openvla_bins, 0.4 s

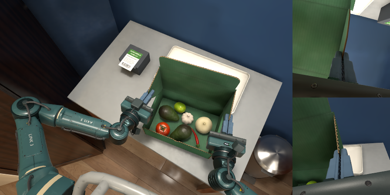R 282 72 719, 30 -80 52, 95 21 -22, 2. L 16 -18 806, 51 -67 54, -86 -43 29, 2. Base. Camera 946, -10 -42 -90

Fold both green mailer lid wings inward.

111 137 136 154 148 164 0 137 145 129 142 121 81 0 128 128 128
